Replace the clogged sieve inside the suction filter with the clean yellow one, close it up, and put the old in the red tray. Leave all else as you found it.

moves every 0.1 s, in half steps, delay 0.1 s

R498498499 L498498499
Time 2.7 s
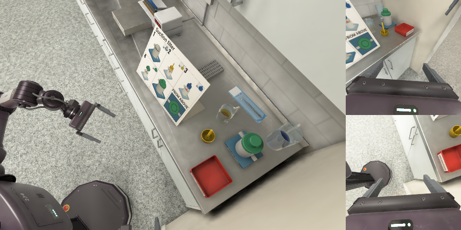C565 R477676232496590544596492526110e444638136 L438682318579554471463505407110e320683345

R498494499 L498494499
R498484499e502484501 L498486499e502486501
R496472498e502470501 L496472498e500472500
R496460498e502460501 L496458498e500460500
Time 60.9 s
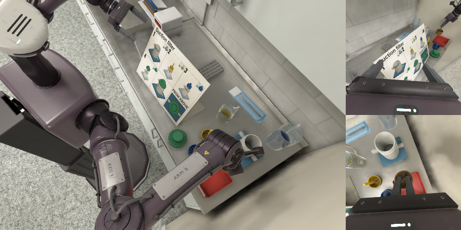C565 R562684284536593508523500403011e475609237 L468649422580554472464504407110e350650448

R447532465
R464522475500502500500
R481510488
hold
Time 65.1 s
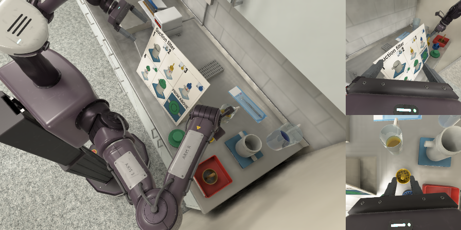C565 R550694324528593523563500423036e495620243 L469649422580554472465505407110e350650448

hold
hold
R502514502
R509530504
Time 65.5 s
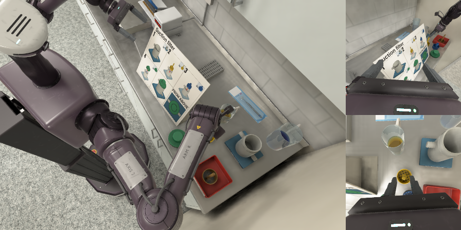C565 R550695324528593523564500423036e495620243 L468648422580554472465505407110e350650448

R507542503
R500546500
R496540499
R496530499
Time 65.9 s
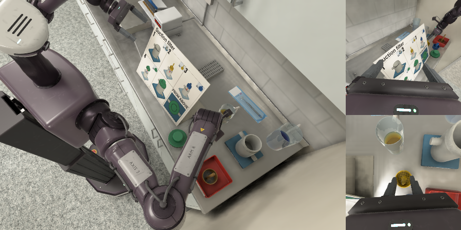C565 R552704325528593523564500423036e498622245 L469649422580554472465504407110e350650448

R496516501
hold
hold
R498498498
R498498498500500500464
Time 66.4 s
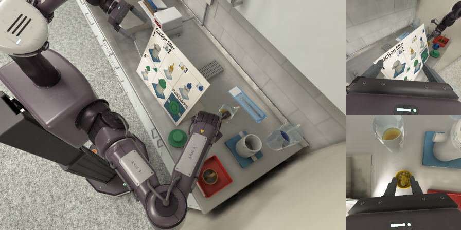C565 R552708325528593523564500423036e499623245 L468649422580554472465504407110e350650448

hold
hold
hold
hold
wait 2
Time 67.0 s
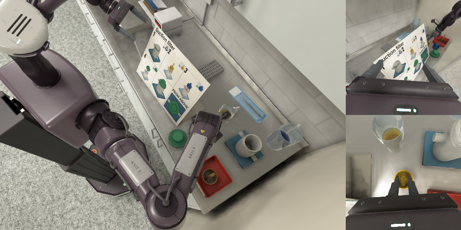C565 R552708325528593523564500423014e499623245 L468649422580554472465504407110e350650448

hold
R498494498
R498474498
R502452498500502500500
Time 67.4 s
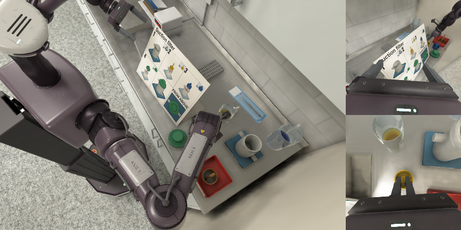C565 R552707325528593523564500423011e498623245 L469649422580554472465504407110e350650448

R517432492500508500500
R536418486500512500500
R553416480500516500500e513492513
R564422475500520500500e513468524
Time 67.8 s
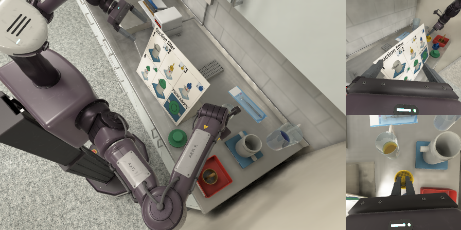C565 R557691323529593522559500419011e498622245 L468649422580554472465505407110e350650448

R570428472500522500500e510444535
R574432473500522498500e506430544
R582446471500522498500e515446548
R589464468500522498500e527468549
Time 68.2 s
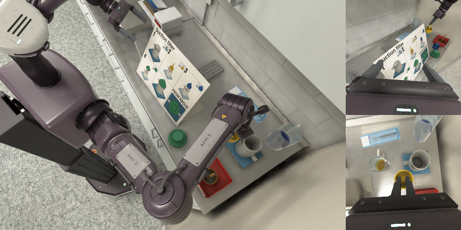C565 R574676317532593516545500411011e499611251 L469649422580554472465505407110e350650448

R593482465500520498500
R587496466500518498500
R558514477500514498500
R528526488
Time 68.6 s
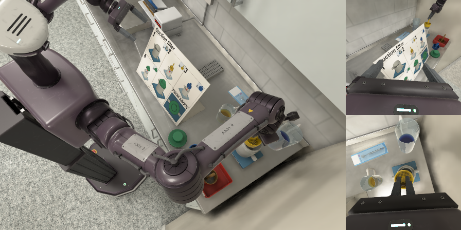C565 R594674310534593511531500405011e505605262 L469649422580554472465505407110e350649448

R507518494500502498500
hold
hold
R496498499
